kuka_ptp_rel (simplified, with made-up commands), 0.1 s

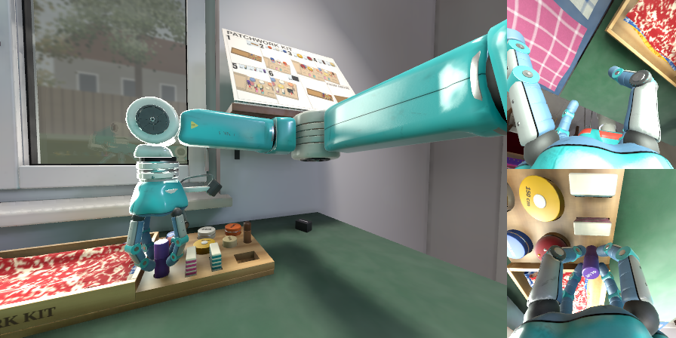R joints 84 37 -68 96 -95 93 135, 463 -92 835, 1 -2 -100, -51 86 -2, 27, tips 0 -20 123, 19 0 123, 0 21 124, -20 0 123. L joints 88 67 -58 108 -77 102 35, 441 250 968, 0 1 -100, 88 -47 0, 67, tips 0 40 124, 96 0 109, 0 -40 123, -96 0 109. Torso joints 329. Base. Head -36 2. Camera 152 -53 988, 81 -59 -4, -59 -81 0

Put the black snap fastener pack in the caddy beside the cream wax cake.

R: GRIP(33.0)
R: SET_middle({middle_x 0.0, middle_y -0.4, middle_z -1.0})
R: SET_ring({ring_x 1.3, ring_y 0.0, ring_z 0.0})
L: GRIP(66.2)
